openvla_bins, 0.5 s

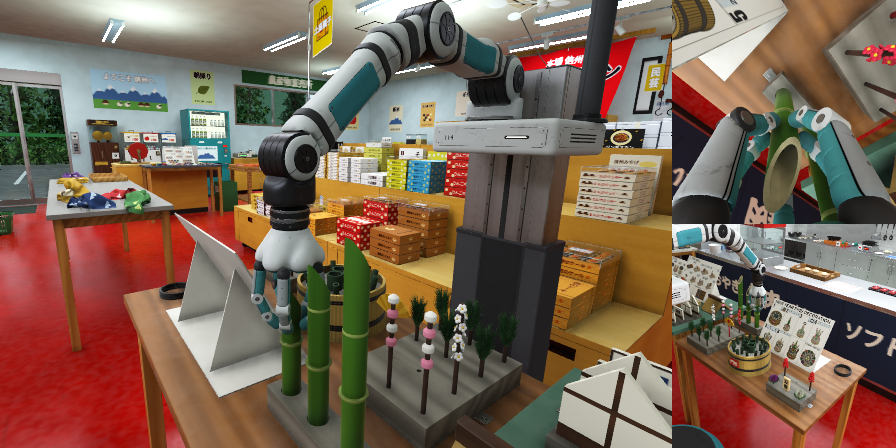R -72 149 588, -2 98 22, 51 19 -84, 29, tips 0 -20 148, 21 -7 148, 14 19 147, -14 19 148, -21 -7 148. Base. Camera 1190, 2 -98 -22

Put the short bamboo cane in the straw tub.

129 100 122 128 128 128 16 128 146 115 105 135 110 114 109 109 142 109 109 151 135 109 128 128 128
